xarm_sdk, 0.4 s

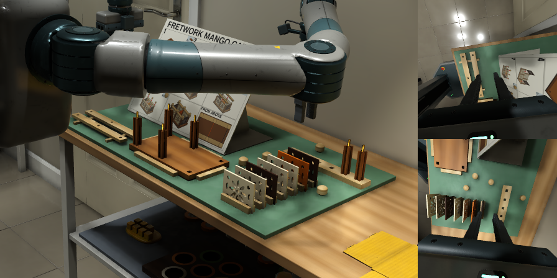R 654 -306 171, -1 1 -100, 100 0 -1, 32. L 518 264 166, 0 0 -100, 100 -1 0, 38. Camera -596 -1293 747, 64 67 -38, 74 -67 5
right.set_servo_cartesian([653.8, -306.0, 171.3, -179.4, -0.4, 90.0])
right.set_gripper_position(215)
left.set_servo_cartesian([518.0, 263.6, 166.3, -180.0, -0.1, 89.6])
left.set_gripper_position(252)

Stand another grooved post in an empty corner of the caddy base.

right.set_servo_cartesian([722.8, -382.6, 144.3, -180.3, -0.2, 89.5])
left.set_servo_cartesian([518.1, 263.5, 166.3, -179.9, -0.1, 89.6])
